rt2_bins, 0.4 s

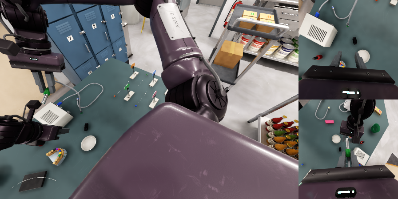R 514 -89 322, -3 47 -88, 72 63 31, 15. L 504 2 144, 23 -27 -93, -90 -42 -10, 42. Base. Camera 93 -62 611, 29 -48 -83, -86 -51 0

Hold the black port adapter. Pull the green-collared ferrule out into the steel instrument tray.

0 128 128 128 128 128 128 255 128 128 128 128 128 128 158 128 128 128
